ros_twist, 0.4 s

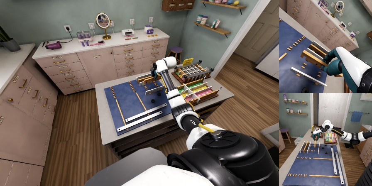R 589 -428 145, 5 -1 -100, 100 -4 5, 5, tips 15 37 125, 23 57 126, 6 57 125, -10 42 56, -22 42 51. Base. Head -26 48. Camera 64 -40 674, 60 -29 -75, -44 -90 0

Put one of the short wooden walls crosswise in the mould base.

twist: {linear: {x: 0.000, y: -0.001, z: 0.020}, angular: {x: 0.00, y: 0.00, z: 0.00}}
gripper: {position: 0.000}
thumb: {thumb_x: 0.000, thumb_y: 0.000, thumb_z: 0.000}
index: {index_x: 0.000, index_y: 0.000, index_z: 0.000}
middle: {middle_x: 0.000, middle_y: 0.000, middle_z: 0.000}
ring: {ring_x: 0.000, ring_y: 0.000, ring_z: 0.000}
little: {little_x: 0.000, little_y: 0.000, little_z: 0.000}
cmd_vel: {linear: {x: 0.000, y: 0.000}, angular: {z: 0.000}}
head: {pan: 0.00, tilt: 0.00}
